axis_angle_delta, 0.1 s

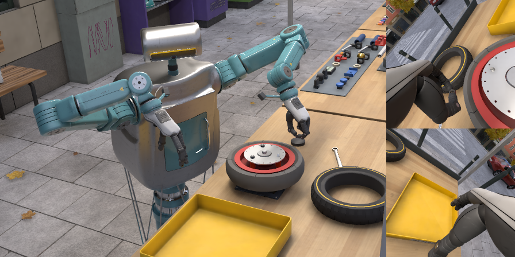R 447 -262 265, 0 0 -100, 100 0 0, 96, tips 15 -12 123, 21 106 124, 4 106 125. L 495 224 154, 0 0 -100, -100 5 0, 2, tips 18 -34 106, 18 -56 108, 7 -45 64. Base. Camera 1616 -1013 1020, -73 52 -44, 61 79 -8

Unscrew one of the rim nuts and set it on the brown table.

right position: 0.0 0.0 0.0; rotation: -0.13 -0.39 -0.91 0.1; thumb: 0.0 0.0 0.0; index: 0.0 0.0 0.0
left position: 0.1 2.2 0.0; rotation: 0.00 0.00 -1.00 19.7; gripper: 0.0; thumb: 0.0 -0.5 -0.3; index: 0.0 0.4 -0.2; middle: 0.0 0.0 0.0
base: 0.0 0.0 0.0
